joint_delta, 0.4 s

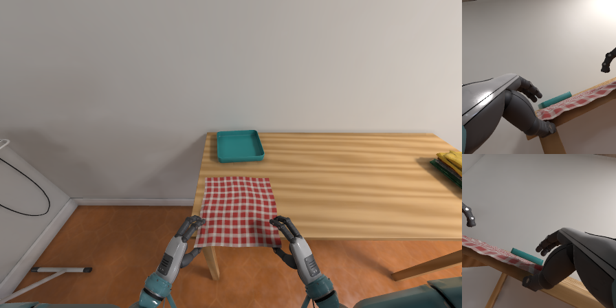R joints 49 50 -119 115 -85 -82 141, 371 -130 17, 72 49 -48, 56 -1 83, 59, tips 15 10 125, 21 84 126, 4 85 125. L joints 32 48 -98 114 -90 -69 136, 372 92 16, 71 -51 -49, -56 0 -83, 60, tips 15 -9 125, 21 -84 126, 4 -84 125. Torso joints 251. Base. Head 0 43. Camera 174 0 530, 73 0 -68, 0 -100 0

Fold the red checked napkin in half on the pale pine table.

R503509501518500504490501t500500500i500500500m500500500 L501507503518505503488499t499500500i500500500m500500500 E500500
